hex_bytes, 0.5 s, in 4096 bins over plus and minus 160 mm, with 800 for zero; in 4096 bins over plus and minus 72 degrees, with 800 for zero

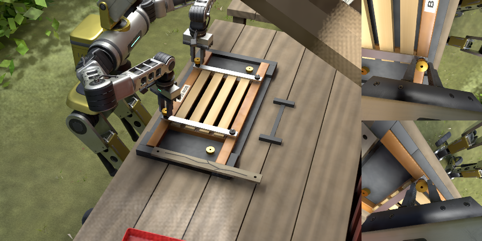R -68 1200 1417, 0 100 0, -69 0 72, 29. L 54 1199 1734, 0 100 0, -90 0 43, 29. Base. Camera 2130, -1 66 75, 100 1 0

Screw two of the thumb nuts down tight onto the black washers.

7FB7F87F57FE800E6FFD78008008007FB800E6DFFF800800800
